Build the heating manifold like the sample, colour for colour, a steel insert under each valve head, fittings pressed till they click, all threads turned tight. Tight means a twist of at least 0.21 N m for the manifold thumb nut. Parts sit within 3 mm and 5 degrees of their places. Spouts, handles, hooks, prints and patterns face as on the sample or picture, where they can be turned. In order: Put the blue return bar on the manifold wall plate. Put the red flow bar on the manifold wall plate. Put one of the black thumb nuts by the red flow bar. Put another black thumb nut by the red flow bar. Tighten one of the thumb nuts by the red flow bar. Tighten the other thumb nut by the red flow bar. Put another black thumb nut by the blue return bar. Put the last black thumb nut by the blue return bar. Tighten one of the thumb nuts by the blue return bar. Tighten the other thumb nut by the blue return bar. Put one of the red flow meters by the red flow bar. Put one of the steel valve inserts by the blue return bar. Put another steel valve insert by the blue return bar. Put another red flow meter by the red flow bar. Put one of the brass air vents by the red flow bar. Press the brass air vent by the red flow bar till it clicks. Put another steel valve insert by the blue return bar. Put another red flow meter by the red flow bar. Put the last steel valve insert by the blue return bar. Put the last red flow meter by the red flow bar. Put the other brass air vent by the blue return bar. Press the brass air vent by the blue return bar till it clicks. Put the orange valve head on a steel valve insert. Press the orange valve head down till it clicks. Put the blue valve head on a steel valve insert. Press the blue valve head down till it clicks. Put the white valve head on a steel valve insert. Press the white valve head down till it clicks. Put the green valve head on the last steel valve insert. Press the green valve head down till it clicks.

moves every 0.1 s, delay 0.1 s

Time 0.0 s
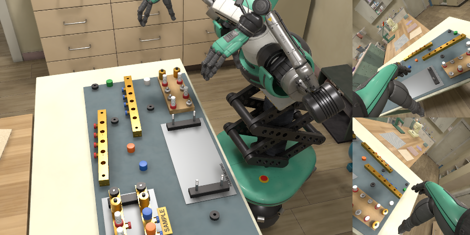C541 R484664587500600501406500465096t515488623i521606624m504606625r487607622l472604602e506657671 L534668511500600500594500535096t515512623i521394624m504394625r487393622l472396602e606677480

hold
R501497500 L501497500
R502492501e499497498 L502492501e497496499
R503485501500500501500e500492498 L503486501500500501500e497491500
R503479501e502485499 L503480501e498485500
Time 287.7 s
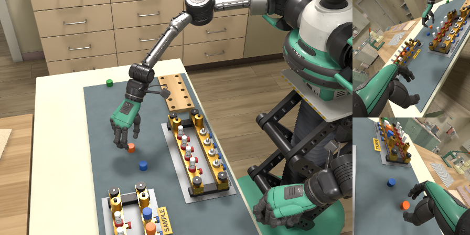C541 R462719485499600498447498415042t515518624i524575626m506575625r490540566l479539560e520647574 L558691389500600500598500480042t515482624i524425626m506425625r491460566l479461560e662639402

hold
hold
R500505500t500504500i500496500m500496500
R500510499t500505500i500497500m500498500
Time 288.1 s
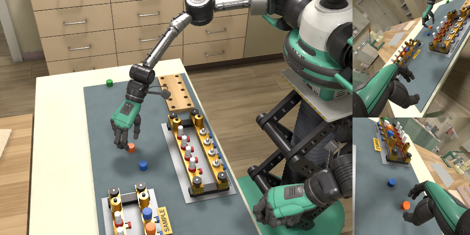C541 R462720485499600498447497415041t515519624i524574626m506575625r490540566l479539560e520647574 L558691389500600500598500480042t515482624i524425626m506425625r491460566l479461560e662639402

R500513499t500503500e500505494
R500512500t500503500i500498500m500499500e500504496
R500508500t500507499i500495499m500496499r500500499l500500499e501503498
R501504500t500504500i500494500m500495500r500500501l501500500e501502499
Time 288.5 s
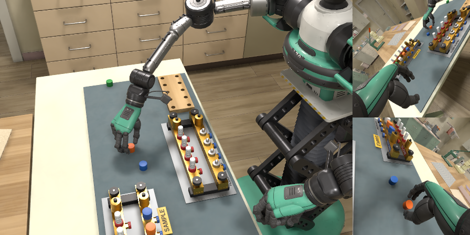C541 R462725485499600498447498415032t515524624i524570625m506572625r490540566l479539559e520649572 L558691389500600500598500480042t515482624i524425626m506425625r491460566l479461560e662639402

Rt500504500i500495500m500496500e500500499
Rt500503500i500496500m500496500r500500501l500500501
Rt499503500i500495500m500496500
Rt499504500i500495500m500496500
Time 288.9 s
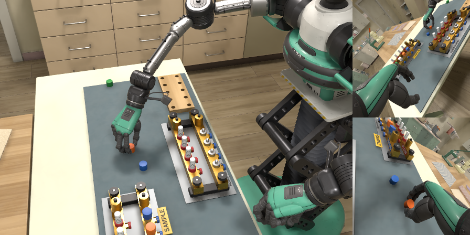C541 R462725485499600498447498415022t515528624i524565626m506566625r490540567l479539560e520649572 L558691389500600500598500480042t515482624i524425626m506425625r491460566l479461560e662639402

Rt500499500i500500499m500496500
R500500500t501502500i500498500m500499500
Rt501508498i499496499m500498499r500500498l500500499
R500497500t501514496i499493498m500497498r500500497l501500497
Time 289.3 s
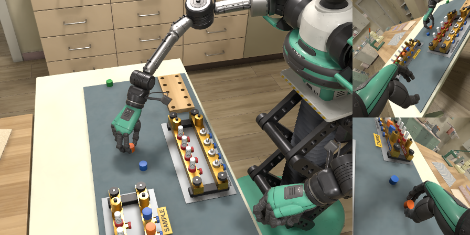C541 R462725485499600498447497415021t515528625i524563626m506565625r490540566l478539560e520649572 L558691389500600500598500480042t515482624i524425626m506425625r491460566l479461560e662639402

R500491500t501511497i499494498
R503482500i499494498m500495498r500500497l501501497
R508475500t501510498r500500497l501501497
R516470499r500500497
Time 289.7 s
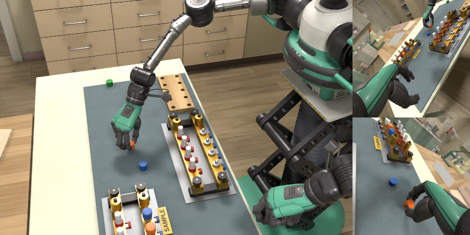C541 R463719485499600498447497415019t515530624i524563625m506565625r490540562l479540556e519645574 L558691389500600500598500480042t515482624i524425626m506425625r491460566l479461560e662639402

R527469498t501511497i499493498r500500497l500500498e499475517
R537470497t501512497r500500497l500500498e500473517
R544473497t501514496m500494498l500500498e502475518
R548476496i499492498r500501498l500501498e503479516
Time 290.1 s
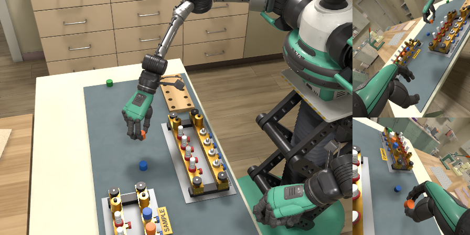C541 R477707484499600498447497415019t515530624i524562625m506565625r490540559l479540553e520635581 L558691389500600500598500480042t515482624i524425626m506425625r491460566l479461560e662639402

R550480497r500501498l500501498e503484514
R551482496500500500500t501514496e503487512
R552484496r499501499l500501499e502490506
R553486495e502490505
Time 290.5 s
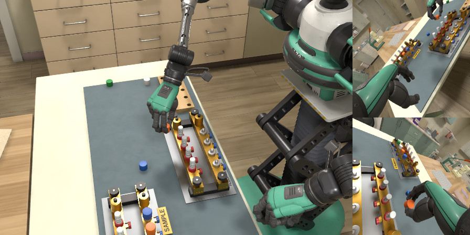C541 R497700482498600497447497415018t515530624i524562625m507565625r490541557l479541551e521630586 L558691389500600500598500480042t515482624i524425626m506425625r491460566l479461560e662639402

R553490496e501492500
R550493495t502514496r500502499
R546501496
R536507497
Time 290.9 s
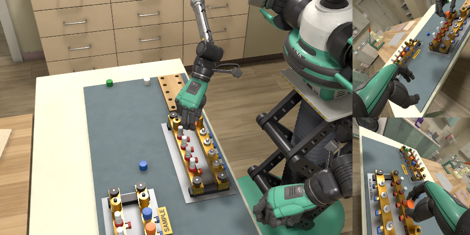C541 R518697481498600498447497415018t515530624i524562625m507565625r490543556l478542551e521628585 L558691389500600500598500480042t515482624i524425626m506425625r491460566l479461560e662639402

R526516498
R515520499
R508519500
R502513500
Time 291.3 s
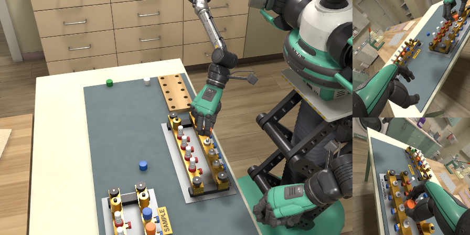C541 R525704480499600498447498415018t515530624i524562625m507565625r490543556l478542551e520632583 L558691389500600500598500480042t515482624i524425626m506425625r491460566l479461560e662639402

hold
hold
hold
R500502501e500498500
R500504502e500499500
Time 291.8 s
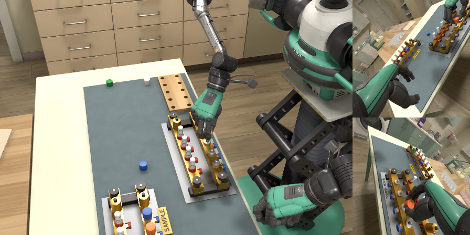C541 R525706480499600498447498415018t515530624i524562625m507565625r490543556l478542551e520633582 L558691389500600500598500480042t515482624i524425626m506425625r491460566l479461560e662639402

R500505501
R500505500
R500506500
R500506501
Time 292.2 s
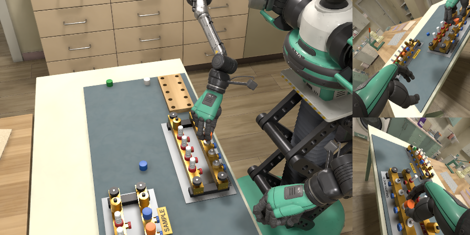C541 R525708480499600498447498415018t515530624i524562625m507565625r490543556l478542551e520634582 L558691389500600500598500480042t515482624i524425626m506425625r491460566l479461560e662639402

R500504501
hold
R500500500
Rt503514496
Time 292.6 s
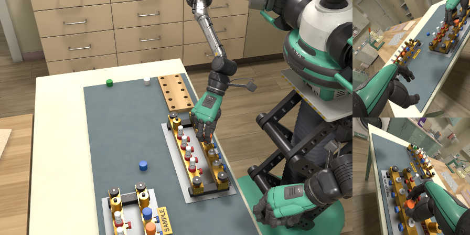C541 R525709481499600498447498415018t515530624i524562625m507565625r490543556l478542551e520635582 L558691389500600500598500480042t515482624i524425626m506425625r491460566l479461560e662639402

hold
R500501500
R500502500
R500502500t501507498i499496499m500497499
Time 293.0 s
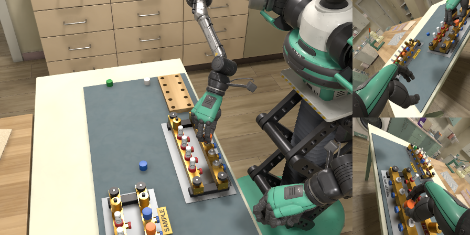C541 R525709480499600498447498415018t516530624i524562625m507564625r490543556l478542551e520635582 L558691389500600500598500480042t515482624i524425626m506425625r491460566l479461560e662639402

Rt499500500i500499500m500500501
R501499500t500499500i500501500m500501500
Rt500499500i500502500m500502500
R500495500t501498500i500502500m500502500
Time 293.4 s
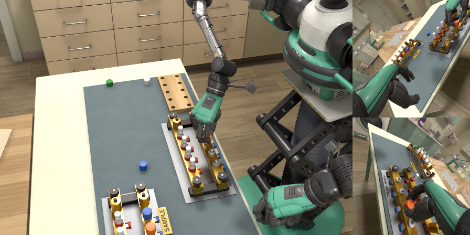C541 R525710480499600498447498415022t515528625i525563626m507566625r490543556l478542551e520635582 L558691389500600500598500480042t515482624i524425626m506425625r491460566l479461560e662639402

R499491500t500497500i500503500m500503500
R498487500501500499500t500497500
R499487500502500499500i500504500m500501500r500498503l500500502
R499489499i499503500r500498506l500499503
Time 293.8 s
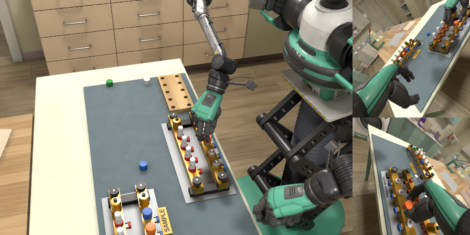C541 R525707480500600498447498415027t515525625i525566626m507569625r490543556l478542551e520633582 L558691389500600500598500480042t515482624i524425626m506425625r491460566l479461560e662639402

Rr500500505l501497504
Rr500499503l501498505
R500500501r500500502l500500503
Rt500506500i500494500m500495500r500499505l500500504
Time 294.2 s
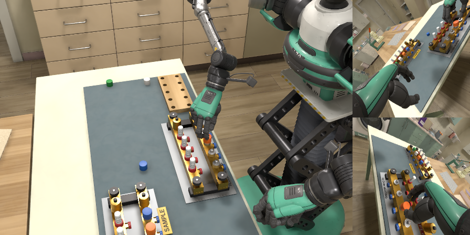C541 R525704480500600500447500415029t515525624i524569626m507569625r490541562l479539556e520632582 L558691389500600500598500480042t515482624i524425626m506425625r491460566l479461560e662639402

hold
R500501500i500494500m500495500
Rt500505500i500493500m500495500
Rt500504500i500494500m500495500
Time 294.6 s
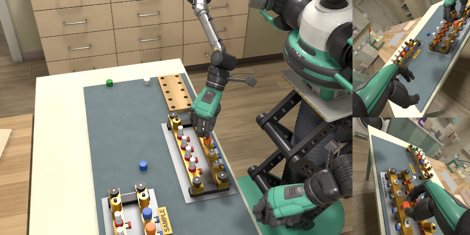C541 R524705480500600500447500415018t515530624i524563626m507563625r490540566l479539559e520632582 L558691389500600500598500480042t515482624i524425626m506425625r491460566l479461560e662639402

Rt500504500i500494500m500495500
Rt500505500i500497499m500495500
R500499500t500503499i500497499m500499499
Rt500507498i499496499m499497499r500500498l500500499
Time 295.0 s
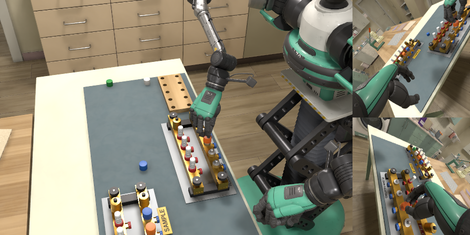C541 R524705480500600500447500415007t515535625i524556626m507558625r490540566l479539559e520632582 L558691389500600500598500480042t515482624i524425626m506425625r491460566l479461560e662639402

Rt500501500i500499500m500499500r500500499l501500500
R500500500t500505498i500498499m500497499r500500499l500500499
Rt501509497i499497498m500495498r500500497l500500497
R500501500t500499501i500502501m500500501r500500501l500500501
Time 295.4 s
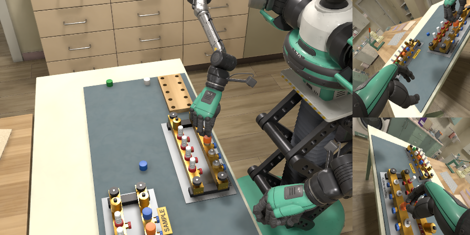C541 R524705480500600500447500415000t516542622i523553624m506554624r490540565l479539558e520632582 L558691389500600500598500480042t515482624i524425626m506425625r491460566l479461560e662639402

hold
R500501500l500500502
Rm500501500
R500501500
hold
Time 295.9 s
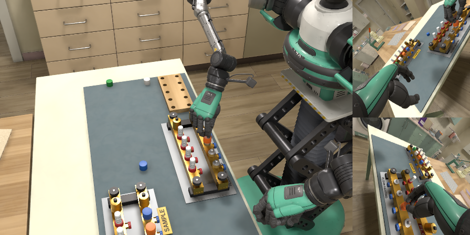C541 R524705480500600500447500415003t515538625i523556626m506555625r490540566l478539560e520632582 L558691389500600500598500480042t515482624i524425626m506425625r491460566l479461560e662639402

R500502501
R500504501e500499498
R501507500
R500510500
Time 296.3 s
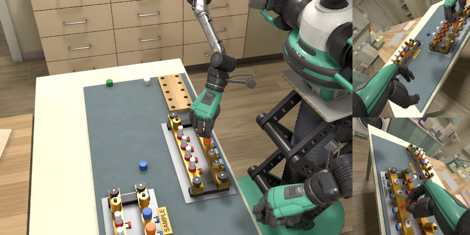C541 R524706480500600500447500415003t515538625i523556626m506556625r490540566l478539560e520632582 L558691389500600500598500480042t515482624i524425626m506425625r491460566l479461560e662639402

R501513501
R500516501i501502500
R500517501
R500517501i501503500
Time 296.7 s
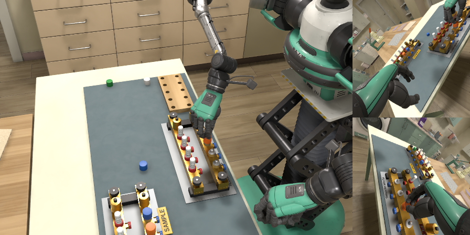C541 R525707480499600499447498415003t514537625i523554625m506555625r490540566l478539560e520633581 L558691389500600500598500480042t515482624i524425626m506425625r491460566l479461560e662639402

R499513501
R499506501m500501501
R499500501t502502500
R499496501i501502501
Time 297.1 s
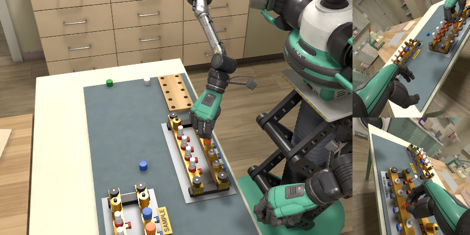C541 R525707480500600500447500415004t514537625i524556625m506556625r490540566l478539560e520633581 L558692389500600500598500480042t515482624i524425626m506425625r491460566l479461560e662639402

R500494501t502502499
Rt501500500i500499501
R501497500t500499500i499499500
R500499500
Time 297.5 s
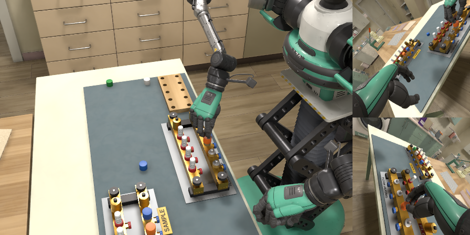C541 R525705480500600500447500415003t516539624i524557626m506556626r490540566l478539560e520632582 L558691389500600500598500480042t515482624i524425626m506425625r491460566l479461560e662639402

Rt499499500
hold
hold
R499492500t500494500i500505500m500505500
R496485499t500497500i500502500m500502500e501489501
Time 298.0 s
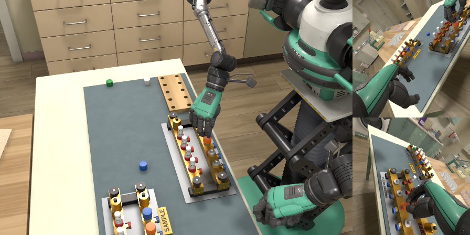C541 R525705480500600500447500415004t515537624i524556625m506556626r490540566l478539560e520632582 L558691389500600500598500480042t515482624i524425626m506425625r491460566l479461560e662639402

R487480496t500493500i500507500m500507500e501486502
R477482493t500489500i500511500m500511500e501489499
R465489490t500485500i500515500m500515500e500496497
R457498488e499501491
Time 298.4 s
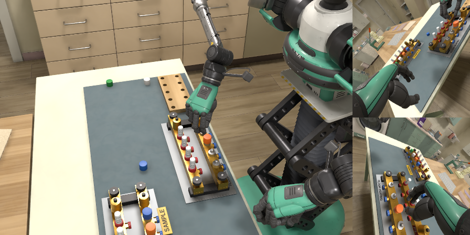C541 R520699479500600500447500415018t515530624i524564625m506564626r490540566l478539560e520628582 L558691389500600500598500480042t515482624i524425626m506425625r491460566l479461560e662639402

R452508487e498506487
R450513486499500500500e497511482
R450517485e498512482
R450520486
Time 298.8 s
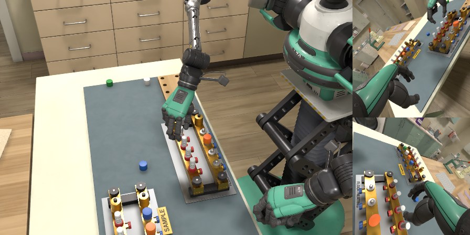C541 R499701473500600499447499415041t515519624i524575626m506575626r490540566l478539560e519631575 L558691389500600500598500480042t515482624i524425626m506425625r491460566l479461560e662639402

R451522486499500501500
R455526487
R463528489
R472528492499500501500
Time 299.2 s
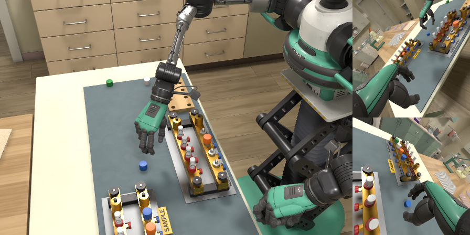C541 R479710467500600499447499415041t515519624i524575626m506575626r490540566l478539560e519640564 L558691389500600500598500480042t515482624i524425626m506425625r491460566l479461560e662639402

R484524495
R494517498
R499509500
hold
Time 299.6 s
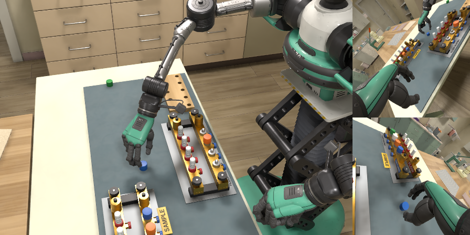C541 R473718465500600498447498415041t515519624i524575626m506575626r490540566l478539560e520646561 L558691389500600500598500480042t515482624i524425626m506425625r491460566l479461560e662639402

hold
hold
R500505499t500503500i500499500m500498500e501499498
R500511499t501507499i500496499m500496499r500500499l501500499
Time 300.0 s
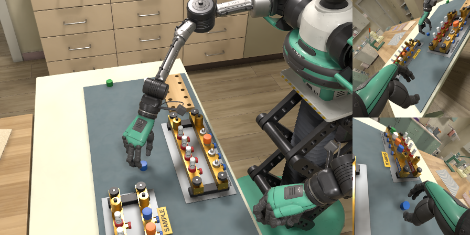C541 R473719465499600498447498415041t515519624i524575626m506575626r490540566l478539560e520646561 L558691389500600500598500480042t515482624i524425626m506425625r491460566l479461560e662639402

R500514499t500502500i500499500m500498500r499500500l501500500
R501513500t500506499i500497500m500497499r500500499l500500499
R500509500t500500501i500499500m500498500r500500501l500500501
R500504500t500503500i500495500m500495500
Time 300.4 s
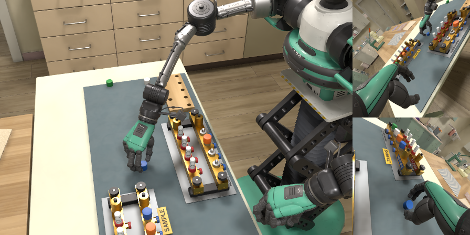C541 R473724465499600498447498415033t515524624i524572625m506571625r490540565l479539559e521648559 L558691389500600500598500480042t515482624i524425626m506425625r491460566l479461560e662639402

Rt500503500i500495500
Rt500504500m500495500
Rt500504500i500495500m500495500
Rt500503500i500495500m500495500
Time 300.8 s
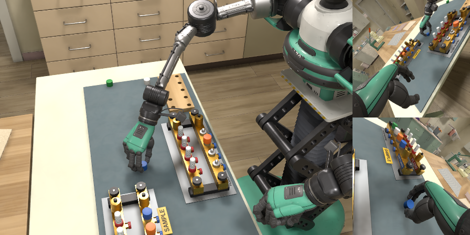C541 R473725465499600498447497415023t515528624i524566625m506565625r490540567l479539560e521649559 L558691389500600500598500480042t515482624i524425626m506425625r491460566l479461560e662639402

R500500500t500501500i500495500m500498500
Rt500499500i500495500m500501500
Rt500504499i500499499m500498499r500500499l500500499
R500497500t501511498i499497499m500495498r500500497l500500498
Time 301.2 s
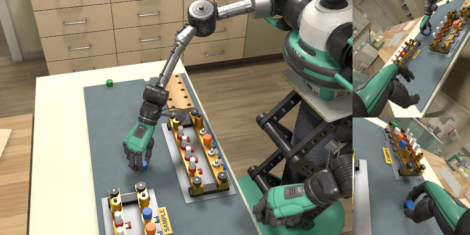C541 R473725465499600498447497415022t515527624i524562626m506564625r490540566l479539560e521649558 L558691389500600500598500480042t515482624i524425626m506425625r491460566l479461560e662639402

R500491500t501512497m500494498l501500497
R503481502t501509498m500496499r500500497
R508471505t500509497i499495498m500495498r500500497l501501497
R516466510t500509498m499494498r500500497e495473522
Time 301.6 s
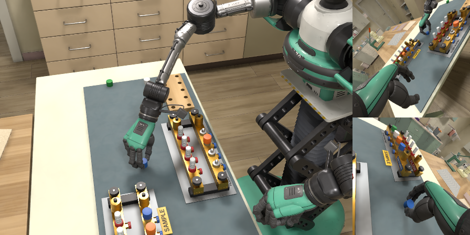C541 R475718466499600498447497415020t515529624i523563625m507564625r490540563l479539557e520645562 L558691389500600500598500480042t515482624i524425626m506425625r491460566l479461560e662639402

R526465515t500510497r500500497l500500498
R535468520500500500500t501512497i499495499m500493498r500500497l500500498
R541472523t501513496i499494498l500500498
R544476524t501514496m500493497r500501497l500501498e502480534
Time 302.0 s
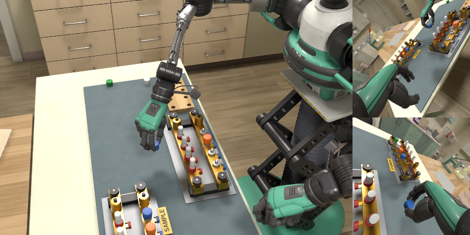C541 R488706473498600497447497415019t515529624i523563625m506563625r490540559l479540554e519634575 L558691389500600500598500480042t515482624i524425626m506425625r491460566l479461560e662639402

R546479525l500501498e504483532
R547482526e506485533
R548484527r500501499l500501498e507490530
R547490526e507494527
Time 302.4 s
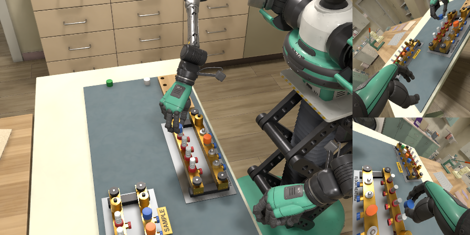C541 R506698483498600497447497415019t515529624i523563625m506563625r490541557l478541552e521628588 L558691389500600500598500480042t515482624i524425626m506425625r491460566l479461560e662639402

R542498523e506498522
R533506518r499501499
R523516513
R514521507
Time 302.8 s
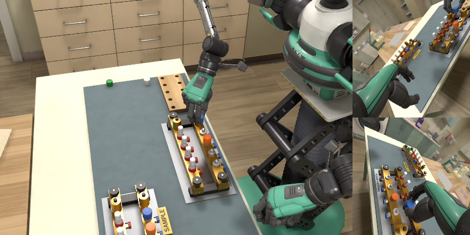C541 R520700491499600497447497415019t515529624i523563625m506563625r490542556l478542551e523629595 L558691389500600500598500480042t515482624i524425626m506425625r491460566l479461560e662639402

R506520503
R502514501500500500500
hold
hold
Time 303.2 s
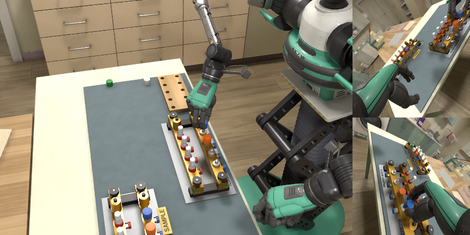C541 R522706492499600498447497415019t515529624i523563625m506563625r490542556l478542551e523633595 L558691389500600500598500480042t515482624i524425626m506425625r491460566l479461560e662639402

hold
R501502501
R501504501 L500500500
R501505501
R500505500
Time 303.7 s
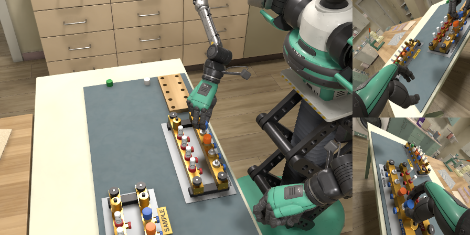C541 R522707492499600498447497415019t515529624i523563625m506563625r490542556l478542551e523633595 L558691389500600500598500480042t515482624i524425626m506425625r491460566l479461560e662639402

R500506500
R500506500
R500504500
hold
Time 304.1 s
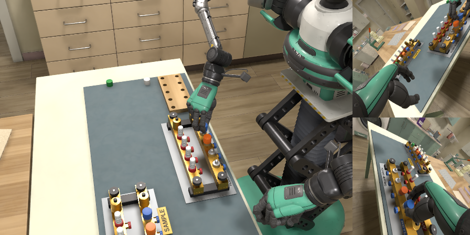C541 R522709492499600498447497415019t515529624i523563625m506563625r490542556l478542551e523635595 L558691389500600500598500480042t515482624i524425626m506425625r491460566l479461560e662639402

hold
hold
R500501501
R500503501t500510497i500496499m500495498
Rt500503499i500499499m500498499
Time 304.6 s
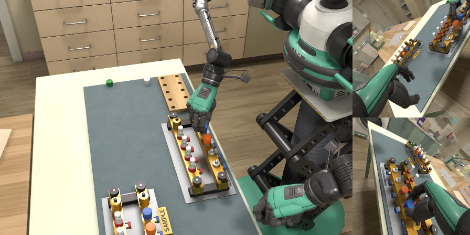C541 R522710492499600497447497415019t515529624i523563625m506563625r490542556l478542551e523635595 L558691389500600500598500480042t515482624i524425626m506425625r491460566l479461560e662639402

R500500500t500499500i500501500m500501500
R501498500t500498500m500501500
R501497500t500498500i500502500m500502500
R500494500501500500500t500498500i500502500m500502500
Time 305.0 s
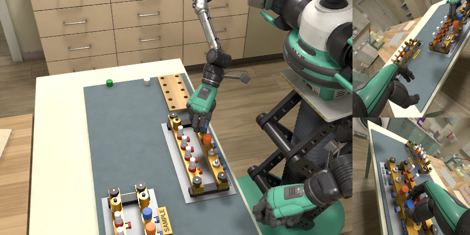C541 R522710492499600498447497415023t515527624i524564625m506565625r490542556l478542551e523635595 L558691389500600500598500480042t515482624i524425626m506425625r491460566l479461560e662639402

R500489499t500497500i500503500m500503500e500491497
R499486499501500499500t500498500e500487498
R499487499501500499500i500502500m500503500r500500503l500499504
R500493500501500499500i500502500r500499504l500499503
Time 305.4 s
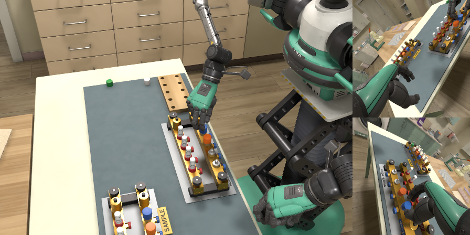C541 R522705492500600499447499415028t515525624i524567625m506568625r490542557l478541551e523631594 L558692389501600500598500480042t515482624i524425626m506425625r491460566l479461560e662639402

Rr500498507l501498506
Rr500499504l500500503
Rt500502501i500499501m500497500r500499506l501499505
Rt500504501i500497501m500495500
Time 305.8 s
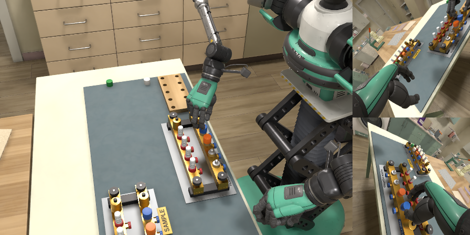C541 R522705492500600499447500415029t515525624i524569625m506569625r490541563l478540557e523631594 L558691389500600500598500480042t515482624i524425626m506425625r491460566l479461560e662639402

Rt500504500i500496500m500495500
R499500500t500506500i500494500m500495500
Rt500505500i500494500m500495500
R500500500t500504500i500495500m500495500
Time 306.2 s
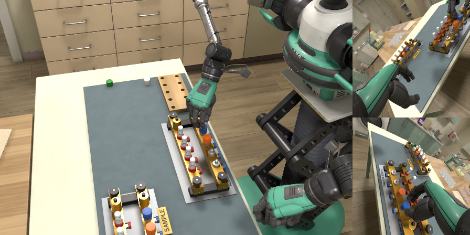C541 R522705492500600499447500415019t515530625i524564626m506563625r490540566l479539559e523631594 L558691389500600500598500480042t515482624i524425626m506425625r491460566l479461560e662639402

Rt500505500i500494500m500495500
Rt500505500i500495500m500495500
Rt500503500i500498500m500499500
Rt500505499i499497499m500497499r500500499
